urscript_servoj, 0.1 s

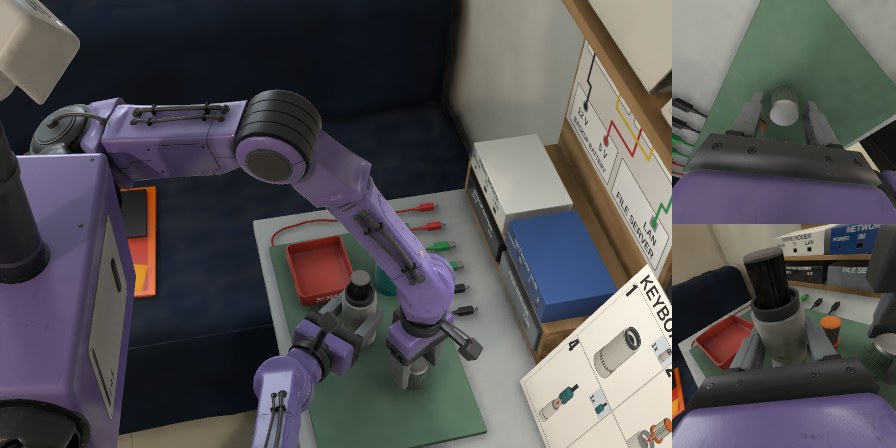R joints 43 5 85 79 -58 34 92, 450 236 74, 59 78 -19, 80 -60 0, 55. L joints 115 -16 1 83 21 -37 141, 532 141 46, 0 0 -100, -80 -60 0, 56. Torso joints 819. Camera 356 -673 1314, 4 66 -75, 100 -5 1
servoj([0.7588, 0.0805, 1.4755, 1.3801, -1.0156, 0.5976, 1.6132]) # right
rq_move(106) # right
servoj([2.0076, -0.2796, 0.0154, 1.4516, 0.3665, -0.6383, 2.4598]) # left
rq_move(103) # left
set_torso([0.819])

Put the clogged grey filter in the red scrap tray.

servoj([0.7588, 0.0793, 1.4749, 1.3791, -1.0162, 0.5992, 1.6111]) # right
rq_move(133) # right
servoj([2.0674, -0.2756, 0.0271, 1.4962, 0.3725, -0.6542, 2.4594]) # left
